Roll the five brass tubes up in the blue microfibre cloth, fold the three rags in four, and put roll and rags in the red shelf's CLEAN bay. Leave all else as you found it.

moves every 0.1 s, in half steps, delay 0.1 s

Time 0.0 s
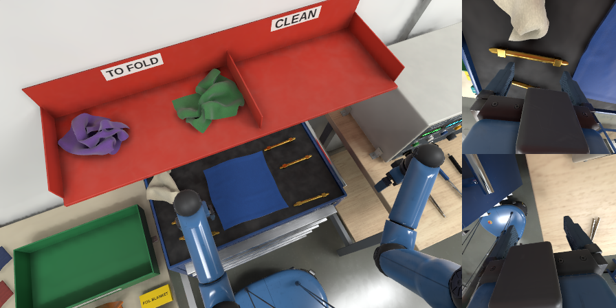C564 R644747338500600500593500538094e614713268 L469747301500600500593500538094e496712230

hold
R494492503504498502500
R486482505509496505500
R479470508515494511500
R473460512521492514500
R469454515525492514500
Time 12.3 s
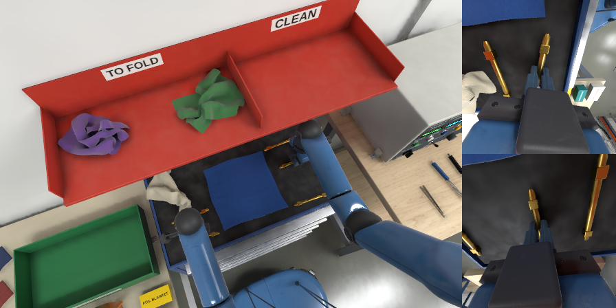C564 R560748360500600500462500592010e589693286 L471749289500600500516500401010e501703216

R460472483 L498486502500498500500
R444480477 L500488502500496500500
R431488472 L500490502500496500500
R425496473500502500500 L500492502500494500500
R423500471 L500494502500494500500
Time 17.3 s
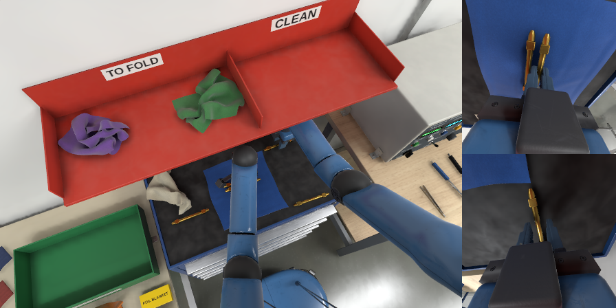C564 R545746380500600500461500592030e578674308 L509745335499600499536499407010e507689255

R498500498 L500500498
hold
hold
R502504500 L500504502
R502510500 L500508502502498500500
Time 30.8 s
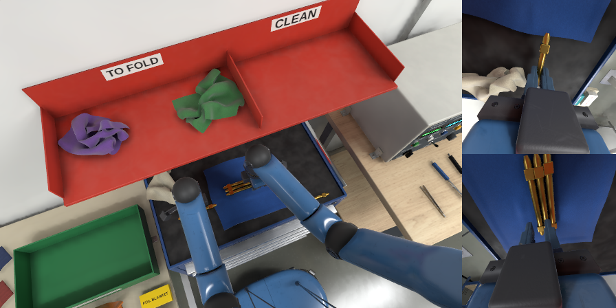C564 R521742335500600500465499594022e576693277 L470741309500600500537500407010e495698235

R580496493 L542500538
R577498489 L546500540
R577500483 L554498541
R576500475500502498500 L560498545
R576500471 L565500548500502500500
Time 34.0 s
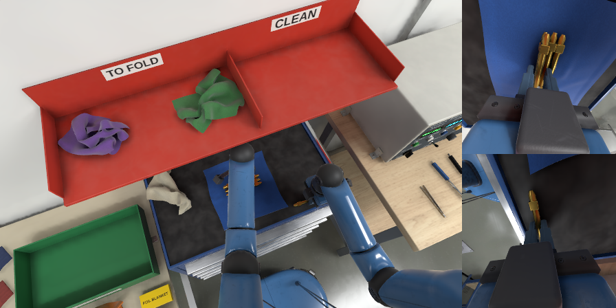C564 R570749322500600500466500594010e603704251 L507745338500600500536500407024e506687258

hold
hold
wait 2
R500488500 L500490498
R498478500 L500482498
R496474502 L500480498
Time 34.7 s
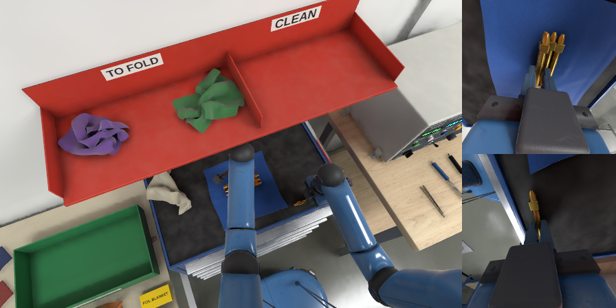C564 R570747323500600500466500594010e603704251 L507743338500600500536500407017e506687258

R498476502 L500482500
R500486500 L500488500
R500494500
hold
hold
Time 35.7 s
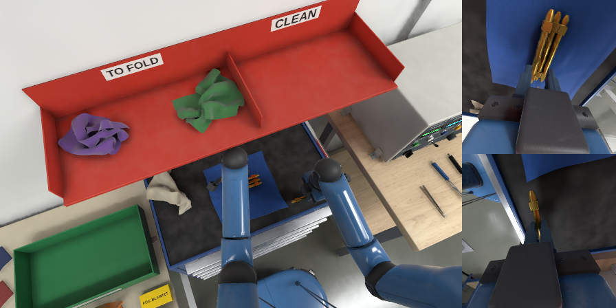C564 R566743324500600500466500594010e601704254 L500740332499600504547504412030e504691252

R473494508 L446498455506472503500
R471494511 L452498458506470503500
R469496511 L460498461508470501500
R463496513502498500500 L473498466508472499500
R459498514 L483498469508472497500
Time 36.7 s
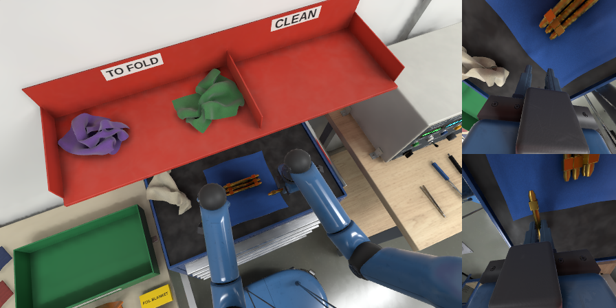C564 R545741331501600500465500594010e591701266 L484739313495598517587513452030e501701228

R455498514500498500500 L490496473508470499500
R455498514 L492496473510472497500
R455498514 L492498473510472497500
R455498512 L494500474508472497500
R457498510 L496500476508472497500
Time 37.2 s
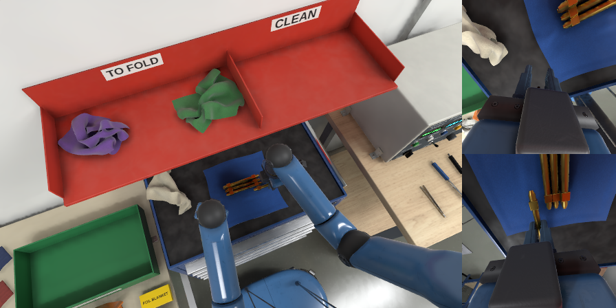C564 R533741335501600500464500593010e583697273 L481738305491597524597514479030e503703217

R460500504 L500498482510472495500
R462502497 L505500486512472495500
R463504493 L509502487512474495500
R463502491 L509502491511474493500
R463502493 L509502491511474493500
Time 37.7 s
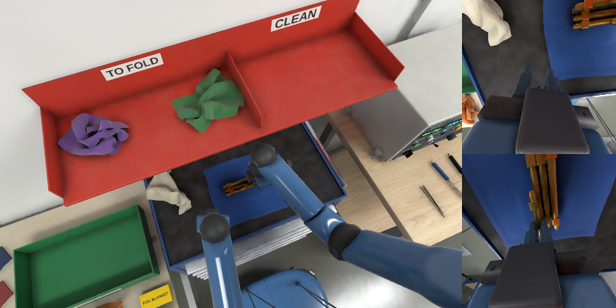C564 R522742335501600500464500593010e576694277 L482738301488594531599510507030e505704208

R461502493 L509500491511474493500
R463504491 L509500489511474493500
R463502493 L509502489512474495500
R469502495 L507500491510478495500
R477500494 L505500493508484495500
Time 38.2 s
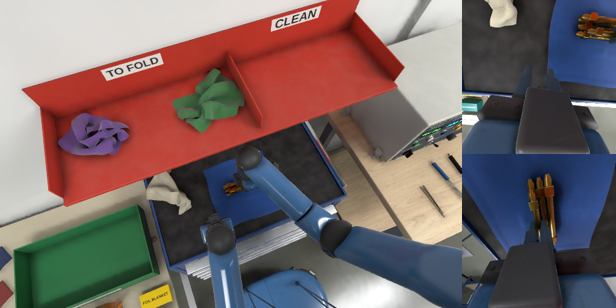C564 R511743333501600500464500593010e570690279 L485738298485591538595502532030e506704200

L504500498504492498500
R498500500
hold
L500500500
hold
R500502500
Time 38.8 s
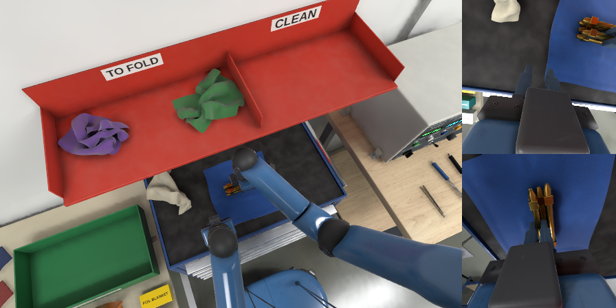C564 R509743333500600500464500593010e568689279 L485738298484591539593500538030e506704198

R500506500
R500508500
R500508500
hold
hold
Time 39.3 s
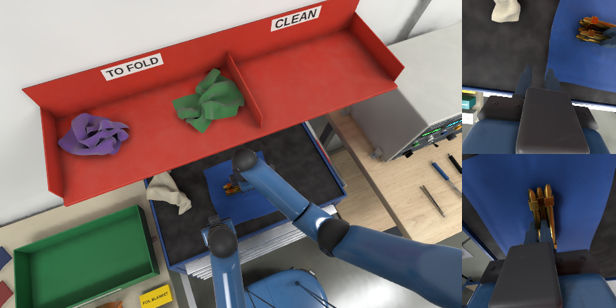C564 R509744333500600500464500593010e568689279 L485738298484591539593500537030e506704198

hold
hold
hold
R500502500500500500514
R500502500500500500505
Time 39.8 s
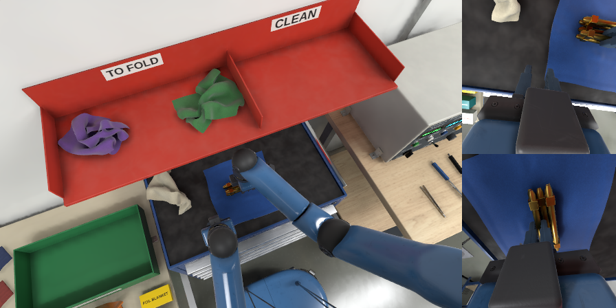C564 R509744333500600500464500593010e568689279 L485738298484591539593500537030e506704198

hold
hold
hold
hold
hold
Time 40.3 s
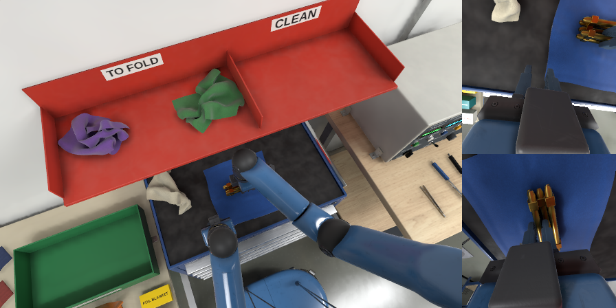C564 R509745333500600500464500593015e568689279 L485738298484591539593500537030e506704198

hold
R502490498
R502480498
R502478498
R500480498
R500488500
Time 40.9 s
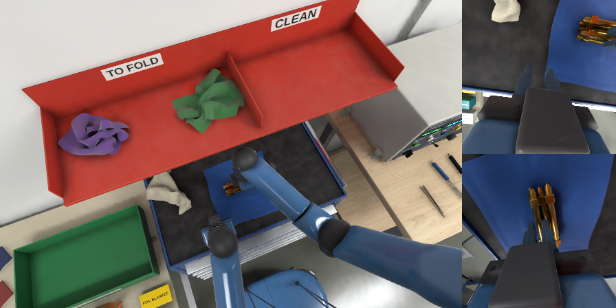C564 R509741332500600500464500593015e568690279 L485738298484591539593500537030e506704198

hold
R500498500
hold
hold
hold
R510500497502506502513 L502500500500500500503
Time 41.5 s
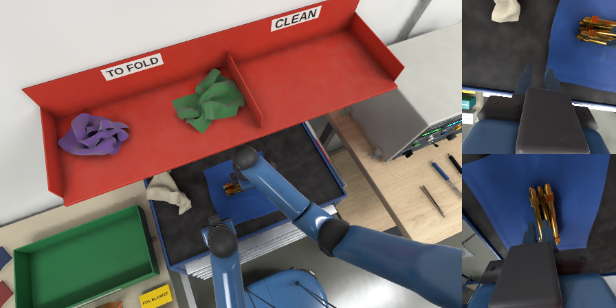C564 R509740332500600500464500593015e568689279 L485738298484591539593500537030e506704198

R520498494504514504500 L504502500
R530496493504522504500 L506502501
R535496491507528505500 L508502501
R537498491507530505500 L508502501500500500495
R537498491507530505500 L506502499
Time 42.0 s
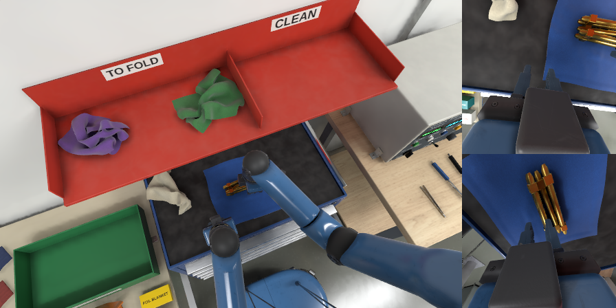C564 R516739331497600505483494598028e574694275 L487739298484591539593500537033e506704198

R535496491507530505500 L506502501
R535496491507530505500 L506502501
R537496491507530505500 L506502501
R537498491507530505500 L506502501
R531498491507530505500 L508502501
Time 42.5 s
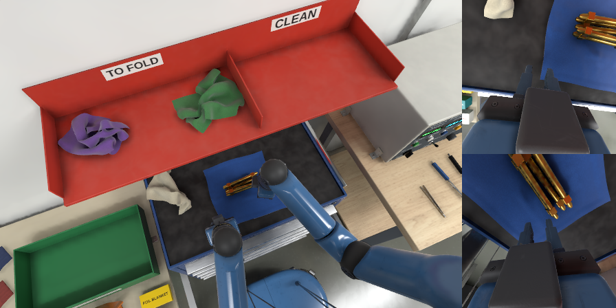C564 R526738328494599513512488598028e584699267 L488740298484591539593500538028e506704198

R525500490505530508500 L508502501
R519504488505530510500 L506502501
R515506489505528512500 L506502501
R513506491503528512500 L508502503
R513506491503528510500 L508502503
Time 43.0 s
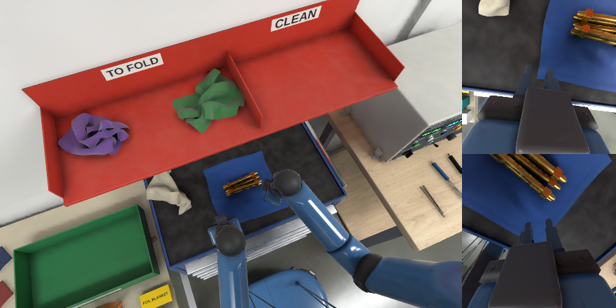C564 R532739325489597520541486590028e592702259 L490741299484591539593500538028e506704198

R513506489503530510500 L508504501
R513506489503530512500 L506504501
R513504491505528512500 L506502501
R513506491505528512500 L508502501
R513506489503528512500 L508502501
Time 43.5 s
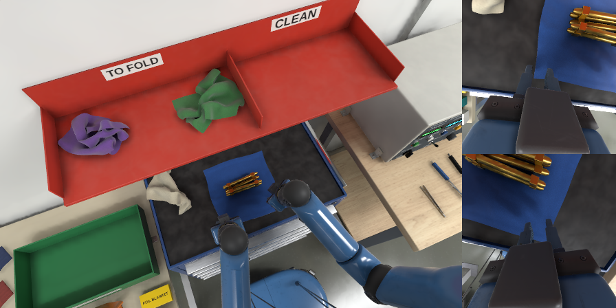C564 R536740323486595527566489574028e599704252 L492741300484591539593500538028e506704198

R513506489503528512500 L506502501
R513504491503530512500 L506502501
R515504491503530510500 L508504503
R515506489505528510500 L508504503
R513506489505528512500 L506502501
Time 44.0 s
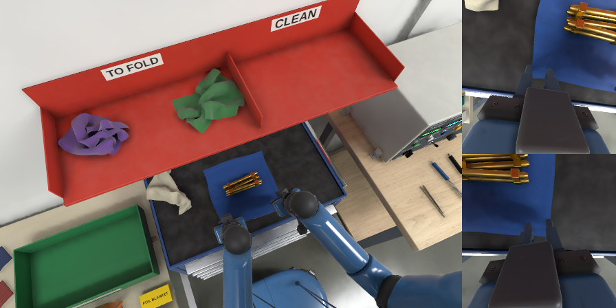C564 R540742320484593534585495553028e605704246 L494743300484591539593500538028e505704199

R511504493503524510500 L506502501
R510502495503516506500
R506502497502508504500 L502500500
hold
hold
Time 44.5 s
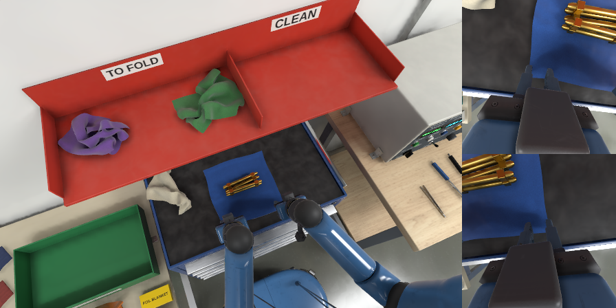C564 R542743318484590540592500538028e610704242 L495743300484591539593500538028e505704199

hold
R500506500 L502508500
R500514500498500500500 L504514502
R500516500 L506516503
R500514502 L504516504
L502510502500500502500
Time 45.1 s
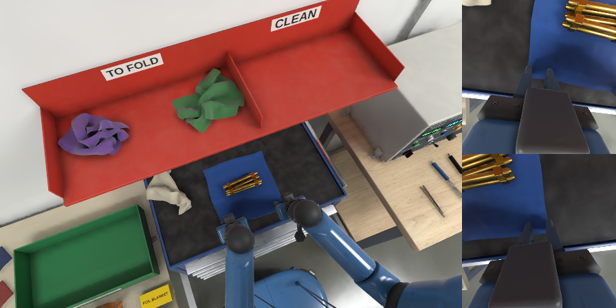C564 R542745318484591539592500538028e610704242 L496746301484591539593500538028e505704199

R500504500
hold
R500500500
hold
R500502502 L500502500
R500506502 L500504500
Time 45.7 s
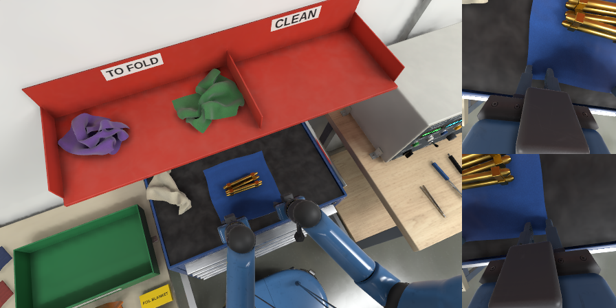C564 R542747319484591539592500538028e610704242 L497747301484591539593501538028e505704199

R498508502 L500506502
R498510504
L498506502
hold
hold
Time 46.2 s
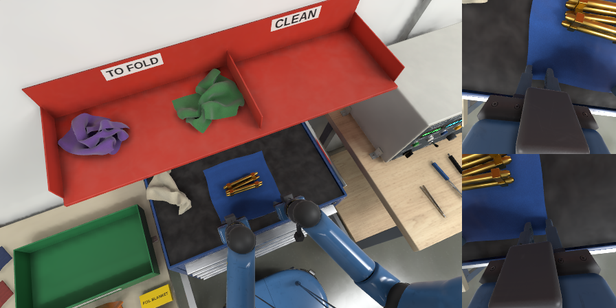C564 R542747319483591539592500538028e609704242 L497747301484590539593501538028e505704199

hold
hold
R500510502500502498497 L498506502500500500497
R498510502 L500506504
R494510501 L503506506
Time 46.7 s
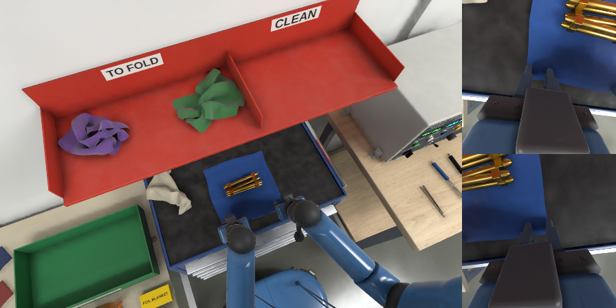C564 R542747319484591539593500538028e609704242 L497747301484590540593500537028e505704199

R492510499498500500497 L505508506
R494510499498500500497 L507508505498498500497
R494510499498500500497 L506508503
R492510499498500500497 L506508503500500498497
R492510499500500500497 L506508503
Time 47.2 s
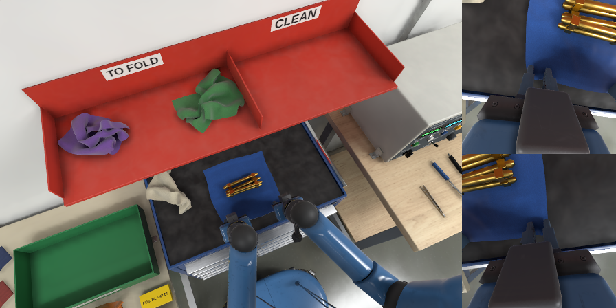C564 R541747318484591539593500537019e609704243 L498747302483590539592501538022e505704200

R494510499 L504508504498500500497
R496512498498500498497
L502510502498500500497
R498512500498500500497
L500510500500500498497
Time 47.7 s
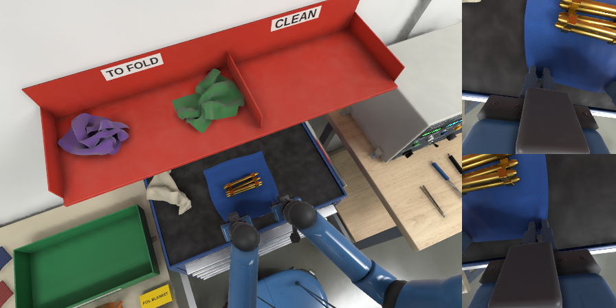C564 R539747318484591539593500537013e608704243 L499747303483590540592501538014e505704201

R500512502498500500497
L498510500498500500497
R502512502500500498497
L498510500498500500497
R500512500
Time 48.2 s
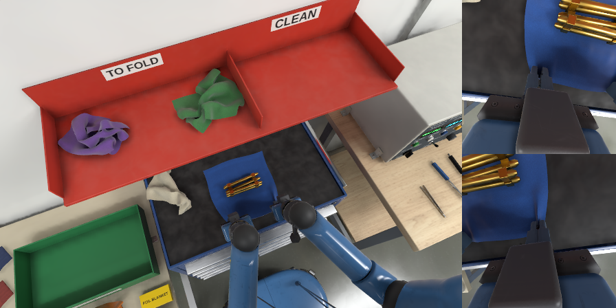C564 R539747318484590540593500538004e608704243 L499747303483590540592500538008e505704200

hold
hold
R500504502 L498500502498500498497
R498494504 L498490504
R495480510496502500500 L497478510498498498500
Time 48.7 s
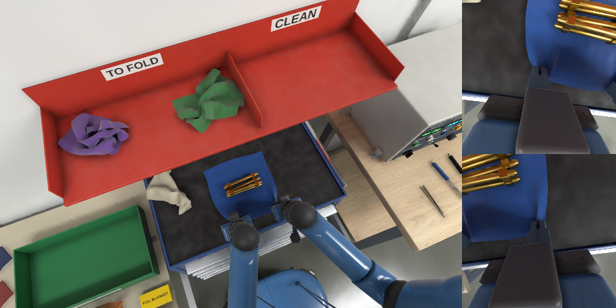C564 R539747318484591539593500538004e608704243 L499746303484590539593500538004e505704201

R491466517494504501500 L495466516496496496500
R490460521492508501500 L492460523495492494500
R488462525492510501500 L490462525493490493504
R487470531490512501500 L489470531491488491500
R485478535488514499500 L485478537491486491500
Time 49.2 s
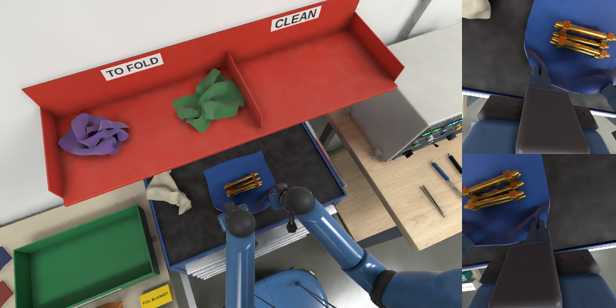C564 R537738324486593534595503531004e602704249 L497737308486593534590497544004e505704210

R483484540486514499500 L483486540489486491500
R481490540486512499500 L486490541489488491500
R485492535488510499500 L487492535491490493500
R488494525492508499500 L490494525493492495500
R495496512496504500500 L495496512
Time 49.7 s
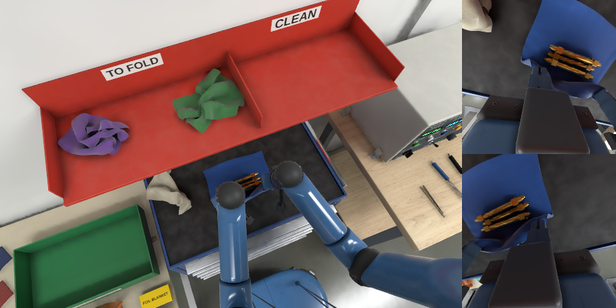C564 R532734334490597524598505520004e590701262 L493734319491597524584495554004e504701227

hold
hold
hold
hold
hold
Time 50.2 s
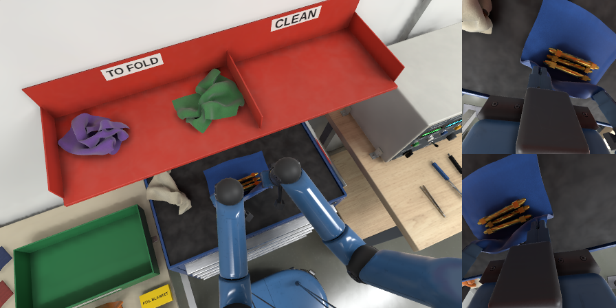C564 R532734335490597523598505519004e588701264 L493734320491597524583494555004e503701230

R495502510498504500500 L495502510498496498500
R492502521496508500500 L492502521498492498500
R489502531496510500500 L487502531496490496500
R485504537494512501500 L483506538496488496500
R483508540492512499500 L483510540496488496500
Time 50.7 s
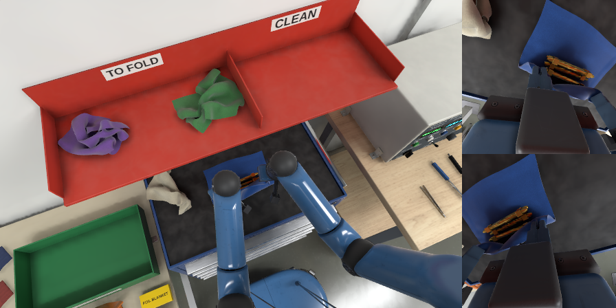C564 R530734340491597521599506513004e586699268 L491734325492598520580494560004e503699235

R485512539492512499500 L485514537493488495500
R487518535490512499500 L485518533489488493500
R489524531488510497500 L487522529487490493500
R490528527486510495500 L488528527487490493500
R492532523483510493500 L490532523485490493500
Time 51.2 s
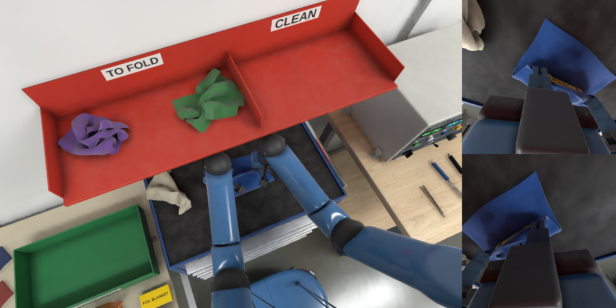C564 R526740350496599511600504501004e578693280 L486740335495599510572496569004e500693249

R493528515484508495500 L493528515485492493500
R497524508488508495500 L497522508488492495500
R498516504 L498514504494496497500
hold
R502502498500500500500 L502500498500500500500
